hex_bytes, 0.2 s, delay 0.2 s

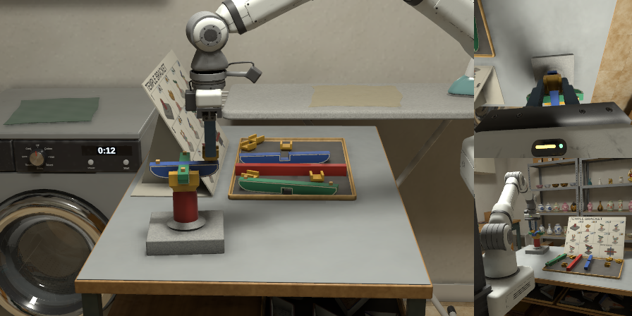R -60 456 1459, 0 100 0, 3 0 -100, 32. Base. Camera 648, -1 31 95, 100 2 0

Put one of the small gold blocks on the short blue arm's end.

7FE7FF814800800800C2C800800800
